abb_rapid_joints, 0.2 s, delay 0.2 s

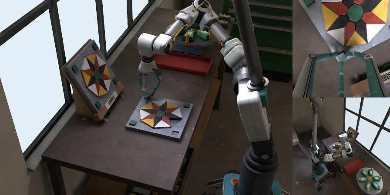R joints 143 44 -109 121 113 -83 49, 579 -143 843, 0 0 -100, 92 39 0, 28, tips 0 -19 199, 17 10 199, -19 11 199. Torso joints 127. Base. Camera 278 1314 1974, 16 -77 -61, -98 -20 -1
MoveAbsJ [142.7,43.6,-108.9,120.9,113.0,-83.0,49.0], vmax, fine, tool0;
g_MoveTo 27.8;
Set_thumb [0.0,-19.3,199.2];
Set_index [17.1,10.2,199.1];
Set_middle [-18.8,10.7,199.1];
Set_torso [126.8];
Set_base [0.0,0.0,0.0];

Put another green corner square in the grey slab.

MoveAbsJ [142.2,43.6,-109.1,121.0,112.5,-82.5,49.5], vmax, fine, tool0;
g_MoveTo 13.0;
Set_thumb [0.0,-12.3,197.2];
Set_index [11.1,7.2,197.1];
Set_middle [-9.8,2.7,196.1];
Set_base [0.0,-0.1,0.0];
